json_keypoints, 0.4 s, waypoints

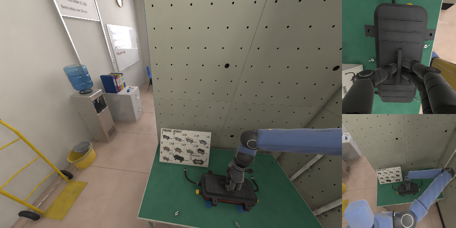R 520 -297 181, -3 0 -100, -100 -1 3, 7, tips 0 -15 176, 15 14 177, -15 15 178. Base. Camera 144 4 928, 81 12 -57, 14 -99 -1
{"arm": {"points": [523.5, -296.6, 300.5, 534.0, -296.8, 180.1, 506.6, -297.0, 180.9], "thumb": [0.0, -15.3, 176.0], "index": [15.2, 14.4, 177.3], "middle": [-15.2, 14.7, 177.8]}, "base": [0.0, 0.0, 0.000]}

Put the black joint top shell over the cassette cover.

{"arm": {"points": [523.3, -297.0, 291.9, 530.2, -297.3, 171.7, 510.2, -297.4, 172.2], "thumb": [0.0, 10.8, 162.9], "index": [15.2, -8.4, 165.5], "middle": [-15.2, -9.1, 166.8]}}
